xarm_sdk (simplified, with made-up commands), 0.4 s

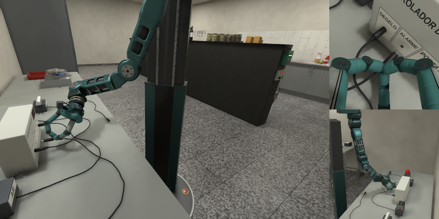R 344 -347 49, 72 -22 -66, -38 -92 -11, 0, tips 0 -10 137, 5 3 134, -9 5 138. Base. Camera 750 168 421, -90 -18 -41, -21 98 5
arm.set_servo_cartesian([344.2, -347.0, 49.3, -170.7, -48.2, -29.7])
arm.set_gripper_position(2)
arm.move_thumb(0.0, -9.6, 137.3)
arm.move_index(5.0, 2.9, 134.2)
arm.move_middle(-8.6, 5.0, 137.9)
base.move(0.0, 0.0, 0.0)

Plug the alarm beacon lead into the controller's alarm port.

arm.set_servo_cartesian([350.0, -352.2, 49.5, -168.8, -44.9, -29.6])
arm.set_gripper_position(0)
arm.move_thumb(0.0, 3.3, 127.9)
arm.move_index(-6.2, -3.2, 124.5)
arm.move_middle(9.4, -5.0, 121.8)
base.move(0.2, 0.0, 0.0)
